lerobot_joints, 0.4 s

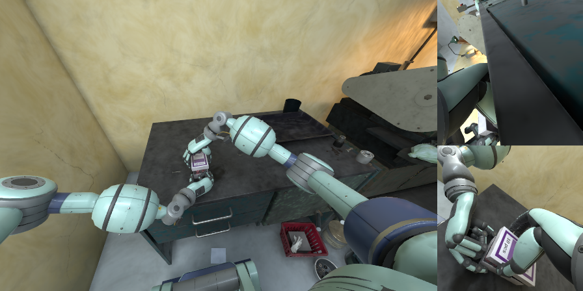R joints 58 20 -53 80 80 -79 -45, 567 -24 746, 0 0 -100, 0 100 0, 64, tips 15 6 125, 24 85 125, 6 85 125, -10 43 56. L joints 73 24 -121 106 -35 -55 37, 548 -27 688, 96 0 -27, 0 100 0, 39, tips 14 -10 125, 15 -82 125, 6 -45 63, -10 -43 56. Torso joints 246. Camera 130 -17 1201, 75 -16 -64, -20 -98 0
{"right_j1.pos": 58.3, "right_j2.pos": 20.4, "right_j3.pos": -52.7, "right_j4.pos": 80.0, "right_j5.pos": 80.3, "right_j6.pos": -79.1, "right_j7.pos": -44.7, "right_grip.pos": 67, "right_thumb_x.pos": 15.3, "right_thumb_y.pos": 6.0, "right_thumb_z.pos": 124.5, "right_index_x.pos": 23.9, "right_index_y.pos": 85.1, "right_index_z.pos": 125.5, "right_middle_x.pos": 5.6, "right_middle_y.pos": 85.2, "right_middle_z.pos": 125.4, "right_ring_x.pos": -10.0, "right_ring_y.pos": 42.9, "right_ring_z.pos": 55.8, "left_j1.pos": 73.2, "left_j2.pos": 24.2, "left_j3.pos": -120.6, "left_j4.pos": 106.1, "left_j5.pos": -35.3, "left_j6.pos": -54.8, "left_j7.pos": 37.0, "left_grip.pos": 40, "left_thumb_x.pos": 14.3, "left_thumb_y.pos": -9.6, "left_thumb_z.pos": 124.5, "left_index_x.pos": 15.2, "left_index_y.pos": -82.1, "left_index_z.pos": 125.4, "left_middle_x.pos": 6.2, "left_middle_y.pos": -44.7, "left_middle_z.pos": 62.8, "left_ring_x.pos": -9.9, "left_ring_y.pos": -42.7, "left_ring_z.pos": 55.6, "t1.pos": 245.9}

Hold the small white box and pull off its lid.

{"right_j1.pos": 58.4, "right_j2.pos": 21.2, "right_j3.pos": -52.0, "right_j4.pos": 78.9, "right_j5.pos": 81.1, "right_j6.pos": -79.7, "right_j7.pos": -46.5, "right_grip.pos": 51, "right_thumb_x.pos": 17.3, "right_thumb_y.pos": 37.8, "right_thumb_z.pos": 120.4, "right_index_x.pos": 22.7, "right_index_y.pos": 69.6, "right_index_z.pos": 124.4, "right_middle_x.pos": 5.5, "right_middle_y.pos": 70.7, "right_middle_z.pos": 123.0, "right_ring_x.pos": -10.1, "right_ring_y.pos": 42.9, "right_ring_z.pos": 55.7, "left_j1.pos": 73.2, "left_j2.pos": 24.1, "left_j3.pos": -120.6, "left_j4.pos": 106.0, "left_j5.pos": -35.3, "left_j6.pos": -54.7, "left_j7.pos": 37.0, "left_grip.pos": 25, "left_thumb_x.pos": 17.3, "left_thumb_y.pos": -39.5, "left_thumb_z.pos": 119.5, "left_index_x.pos": 17.2, "left_index_y.pos": -53.4, "left_index_z.pos": 119.5, "left_middle_x.pos": 6.2, "left_middle_y.pos": -44.7, "left_middle_z.pos": 62.7, "left_ring_x.pos": -9.9, "left_ring_y.pos": -42.7, "left_ring_z.pos": 55.5, "t1.pos": 245.8}
